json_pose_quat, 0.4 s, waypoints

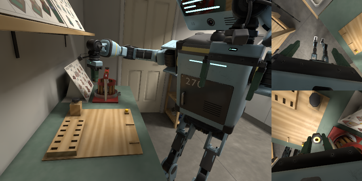R 414 -556 230, 1 1 -100, 0 -100 -1, 34. L 402 159 384, 0 0 -100, 0 -100 0, 110. Base. Camera 852 258 494, -67 -66 -34, -72 69 8
{"right": {"position": [0.414, -0.556, 0.230], "rotation": [0.006, -1.000, -0.001, -0.007], "gripper": 0.034}, "left": {"position": [0.402, 0.159, 0.384], "rotation": [0.001, -1.000, 0.000, 0.001], "gripper": 0.110}, "base": [0.000, 0.000, 0.000]}

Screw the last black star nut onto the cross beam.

{"right": {"position": [0.344, -0.576, 0.265], "rotation": [0.011, -0.924, -0.382, -0.005], "gripper": 0.025}}
